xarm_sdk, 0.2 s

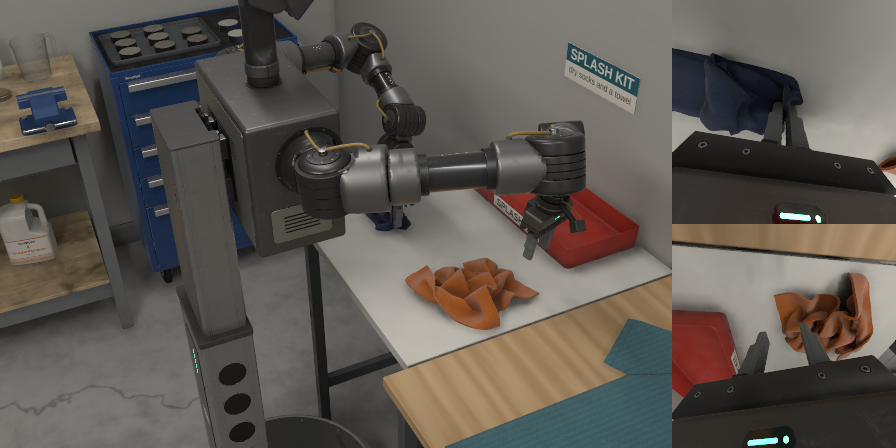R 564 -201 972, -5 16 -99, -95 -31 0, 44. L 412 182 860, 0 0 -100, 3 -100 0, 7. Base. Camera -326 -1337 1990, 29 78 -56, 92 -38 -5
right.set_servo_cartesian([563.8, -201.1, 972.3, -179.8, 9.9, -71.8])
right.set_gripper_position(342)
left.set_servo_cartesian([412.1, 181.7, 860.2, -179.7, 0.0, 1.8])
left.set_gripper_position(54)
base.move(0.0, 0.0, 0.0)

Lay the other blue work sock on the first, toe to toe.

right.set_servo_cartesian([564.0, -200.8, 972.0, -179.8, 9.9, -71.8])
left.set_servo_cartesian([411.3, 188.8, 872.0, -180.2, 0.1, 1.8])
left.set_gripper_position(46)
